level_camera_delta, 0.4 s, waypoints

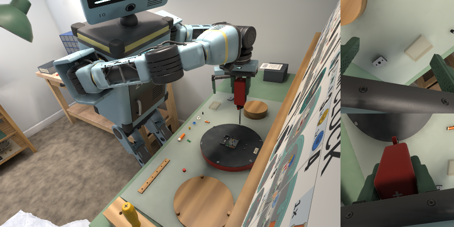R 206 428 703, -1 100 -3, -85 1 52, 42. L 194 522 886, 0 100 -1, -99 0 14, 110. Base. Camera 651, -10 57 82, 98 18 0

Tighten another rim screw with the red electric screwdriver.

R420490510500503501490 L500501500500500500500 B500500500
